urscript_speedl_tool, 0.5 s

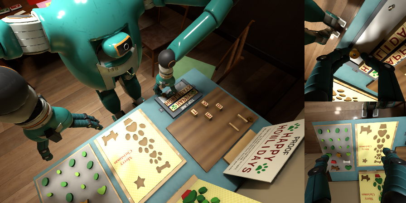R -233 399 127, 0 100 0, 78 0 63, 126, tips 0 -75 146, 12 74 147, -12 74 147. L 46 624 437, -1 100 0, 95 1 -31, 26, tips 0 22 146, 12 -21 147, -12 -21 147. Base. Camera 664, -2 85 53, 100 3 0

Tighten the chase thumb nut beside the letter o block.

speedl(in_tool([0.000, 0.000, 0.000, 0.00, 0.00, 0.00]), a=5) # right
rq_move(0) # right
set_thumb([0.000, 0.000, 0.000]) # right
set_index([0.000, 0.000, 0.000]) # right
set_middle([0.000, 0.000, 0.000]) # right
speedl(in_tool([-0.001, -0.001, 0.007, 0.00, -0.01, -0.62]), a=5) # left
rq_move(248) # left
set_thumb([0.000, -0.008, 0.000]) # left
set_index([0.000, 0.007, -0.002]) # left
set_middle([0.000, 0.018, 0.000]) # left
set_base([0.000, 0.000, 0.000])
